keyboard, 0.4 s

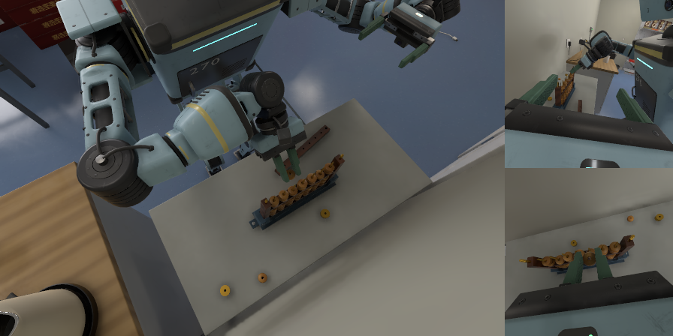R 84 578 229, 34 75 -57, -86 0 -52, 23. L 302 459 499, -78 7 -62, -62 4 78, 110. Base. Camera 1595, -1 92 39, 100 1 0

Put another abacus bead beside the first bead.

R> d8 s13 x23
